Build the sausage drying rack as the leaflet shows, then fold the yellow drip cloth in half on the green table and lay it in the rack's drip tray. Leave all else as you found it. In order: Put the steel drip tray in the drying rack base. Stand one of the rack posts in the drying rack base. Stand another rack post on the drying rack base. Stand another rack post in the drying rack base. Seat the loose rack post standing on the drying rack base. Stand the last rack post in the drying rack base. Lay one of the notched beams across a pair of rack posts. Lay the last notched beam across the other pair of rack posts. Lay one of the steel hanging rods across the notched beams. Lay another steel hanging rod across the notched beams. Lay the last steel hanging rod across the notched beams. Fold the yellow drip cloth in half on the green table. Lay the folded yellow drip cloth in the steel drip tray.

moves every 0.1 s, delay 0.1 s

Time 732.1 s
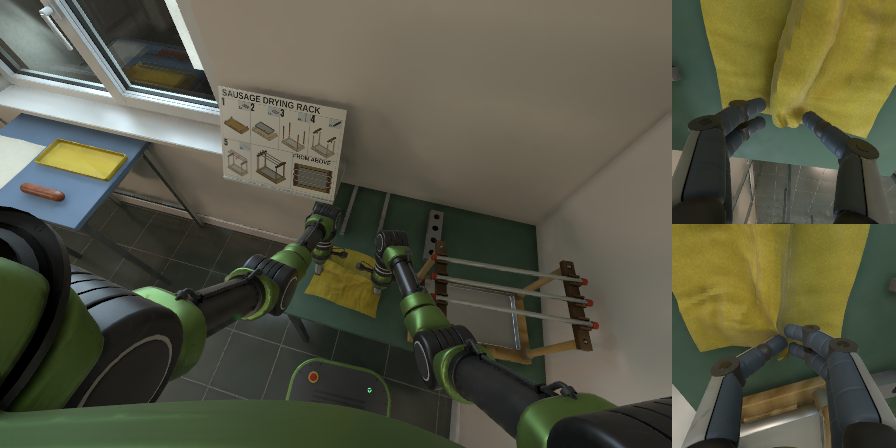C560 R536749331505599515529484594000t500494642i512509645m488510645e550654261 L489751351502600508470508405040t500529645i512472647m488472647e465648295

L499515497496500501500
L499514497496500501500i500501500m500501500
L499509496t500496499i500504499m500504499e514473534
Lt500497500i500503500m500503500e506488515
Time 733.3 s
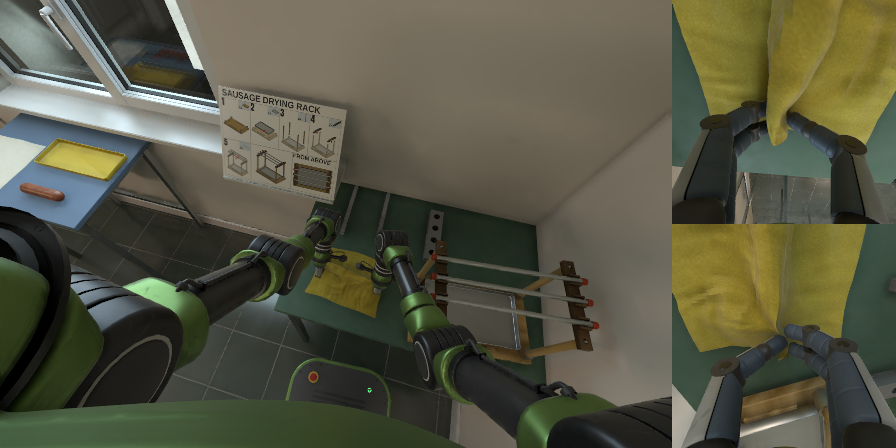C560 R536748331504599515529484594000t500494642i512509645m488510645e550654261 L488756349501600503470503405007t500511640i512487644m488487644e468643303

L499499496501500500500t500495499i500506499m500505499
L499499497m500505499
L499499496t500496499i500504499
L499499496501500500500t500495499i500505499m500505499
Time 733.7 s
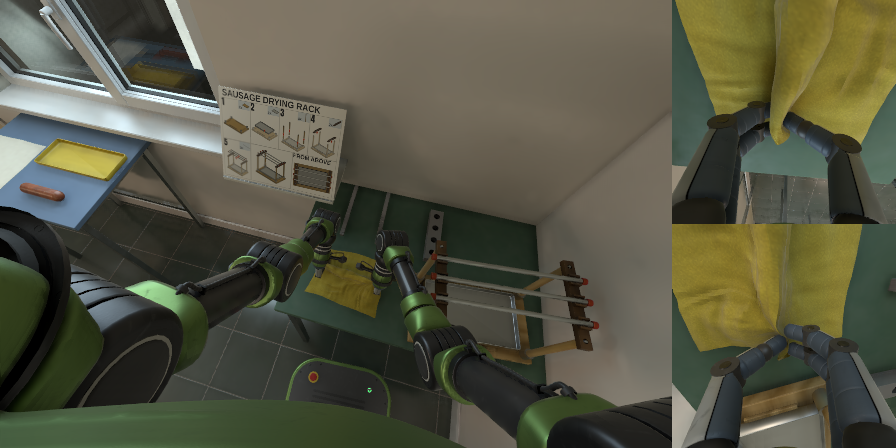C560 R536748331505599515529484594000t500494642i512509645m488510645e550654261 L488756348501600504470504405000t500507640i512492643m488492643e467645300

hold
L499499497m500505499
Lt500494498i500506498m500506498
hold
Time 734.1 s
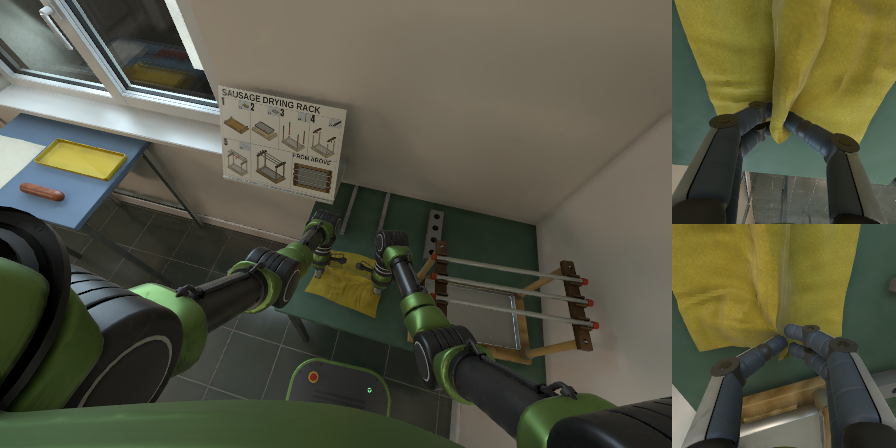C560 R536748331504599515529484594000t500494642i512509645m488510645e550654261 L488756347501600505470505405000t500506641i512492644m488492644e466646298

hold
Lt500494498i500507498m500507498
hold
Lt500493498
L500498498i500507497m500508497
L500498498501500499500t500492497i500508497
L500495498502500499500
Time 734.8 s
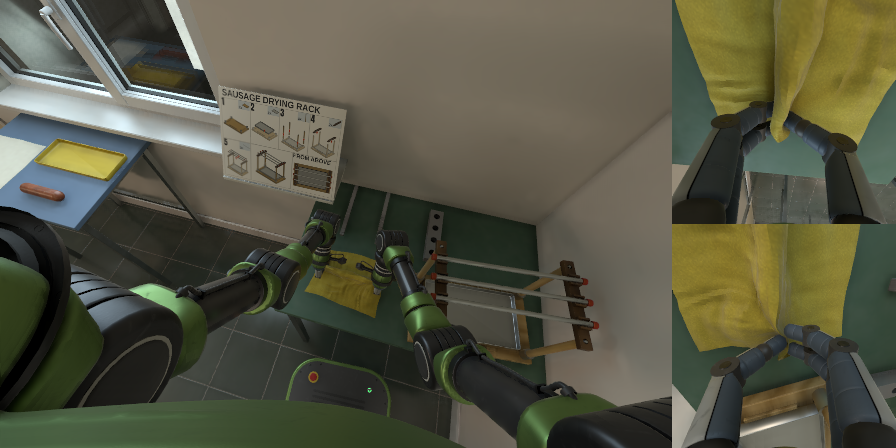C560 R536748331504599515529484594000t500494642i512509645m488510645e550654261 L488756347501600505470505405000t500506642i512493645m488492645e466647298

L499490498504500499500m500509497
L499485497505500498500t500492496
L499482497507500498500i500509496
L499482497506500498500t500491496m500509496
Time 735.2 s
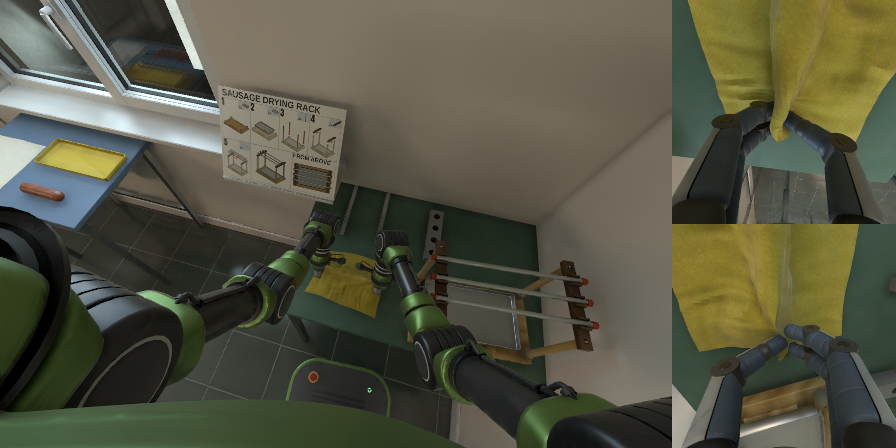C560 R536748331504599515529484594000t500494642i512509645m488510645e550654261 L487753347503600509470509405000t500506642i512493645m488493645e463650291

L499485497505500499500
L500490498504500499500
L500494499
hold
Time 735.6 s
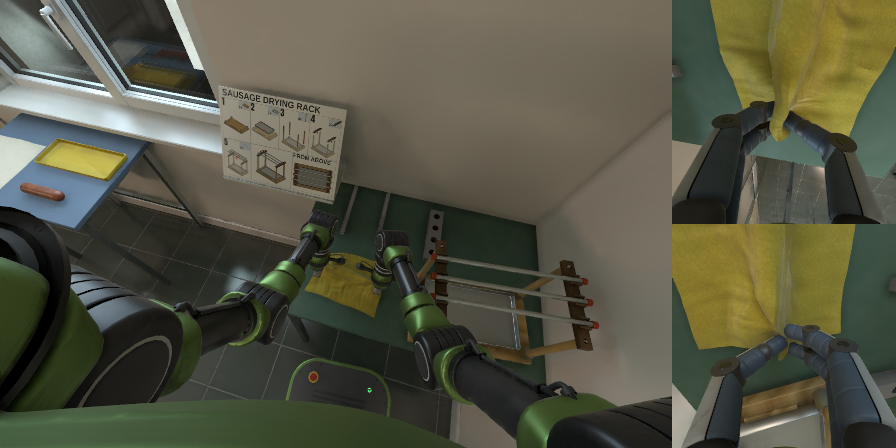C560 R536748331504599515529484594000t500494642i512509645m488510645e550654262 L487749347504599515470515406000t500506642i512493645m488493645e460654283

hold
hold
hold
R500492500503500499500t500512494i500488495m500490496 L500492500503500499500
R501484503507500498500t500511495i500489496m500491496 L501484503507500498500
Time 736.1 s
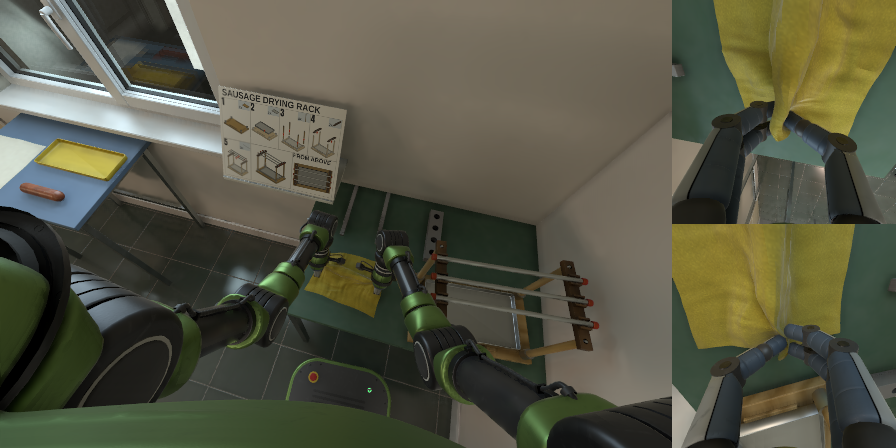C560 R536748331505599515529484594000t500494642i512509645m488510645e550654261 L487748347504599515470516406000t500506642i512493645m488493645e459655282

R502471506513500496500t500510496i500490496m500491497 L502471506513500496500
R503461509518500495500t500509496m500492497 L503462509517500495500t500492496
R503453510521500493500 L504453511521500494500m500508496
R503450511523500493500 L504450512523500493500i500508497
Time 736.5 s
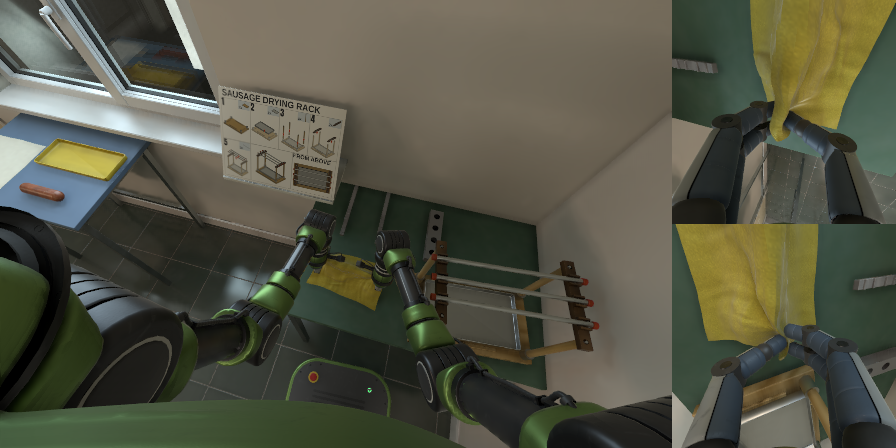C560 R537739334509595529528470591000t500494642i512509645m488510645e551657253 L488739349509595529471530409000t500506642i512493645m488493645e456657274

R503452510523500493500i500491496 L503452510523500493500
R502461505522500494500 L502460506522500493500
R499485493517500495500 L498484494517500495500
R495510480511500496500 L495510481511500497500
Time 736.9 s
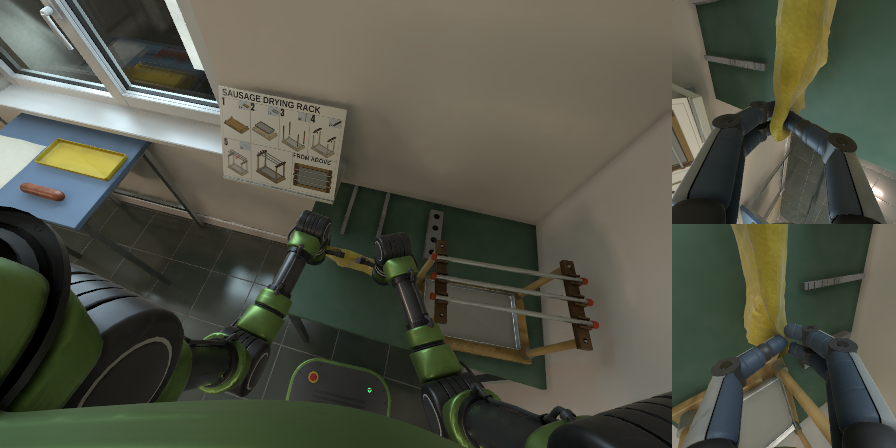C560 R538724338516584551525446581000t500494642i512509645m488510645e553659241 L489724353516584551475554420000t500506642i512493645m488493645e451660262

R491529470506500498500 L491530471507500498500
R490537466505500499500 L490537467505500499500
R490539464504500499500m500492497 L490539466504500499500
R490539464504500499500 L491539467504500499500
